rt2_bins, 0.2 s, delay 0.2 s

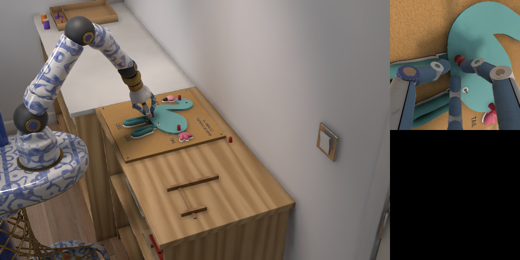R 523 192 53, 31 12 -94, 77 -61 17, 17, tips 0 -16 146, 15 9 145, -14 8 146. Base. Camera 45 -1510 1151, 31 77 -56, 92 -38 -2

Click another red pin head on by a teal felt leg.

0 129 128 127 128 128 128 221 128 128 128 128 127 129 128 128 128 128 128 128
